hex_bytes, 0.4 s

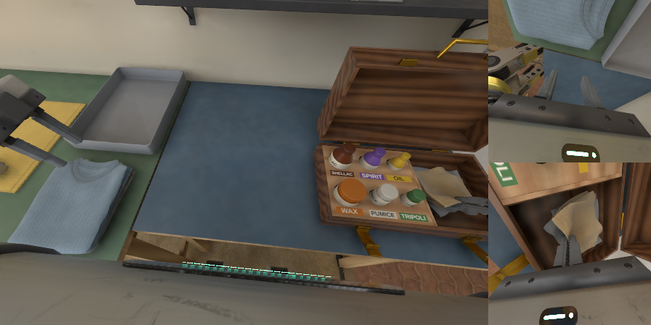R 512 423 155, 5 86 50, 8 -51 86, 3. L -343 294 214, 34 94 -3, 9 0 100, 45. Base. Head 5 58. Camera 482, 0 85 53, 100 0 0

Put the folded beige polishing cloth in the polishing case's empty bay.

80878C842800800800F3C800800800800800800974800800800800800
